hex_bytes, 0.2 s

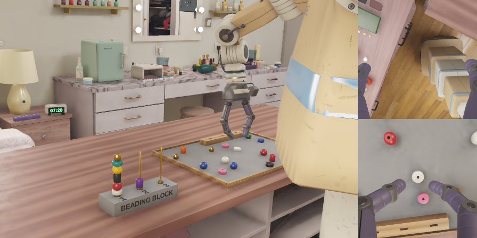R 187 347 1212, 9 98 -15, -87 0 -50, 31, tips 0 -24 146, 0 23 147. L -258 102 444, 0 100 0, 35 0 94, 126, tips 0 75 146, 0 -74 147. Base. Camera 410, 1 25 97, 100 -4 0

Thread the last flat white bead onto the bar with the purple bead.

7FD7F8869800800800C038008008008008008007FC8007FE800800800000800800800800800800800800800
